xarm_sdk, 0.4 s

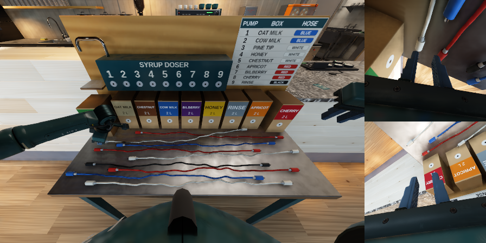R 391 -446 1078, 45 -20 -87, 39 92 -1, 26. L 497 392 848, 15 51 -85, -98 -6 -20, 26. Base. Head 0 41. Camera 113 0 1303, 75 0 -66, 0 -100 0
right.set_servo_cartesian([390.5, -446.3, 1077.7, -179.1, 29.4, 157.5])
right.set_gripper_position(199)
left.set_servo_cartesian([496.9, 392.5, 848.3, -166.4, 29.5, -79.7])
left.set_gripper_position(203)
base.move(0.0, 0.0, 0.0)
head.move(0.1, 41.3)

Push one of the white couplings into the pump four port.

right.set_servo_cartesian([390.6, -446.3, 1077.5, -179.1, 29.4, 157.5])
left.set_servo_cartesian([504.7, 393.3, 841.0, -161.1, 28.7, -79.5])
left.set_gripper_position(147)
base.move(-0.2, -0.1, 0.0)
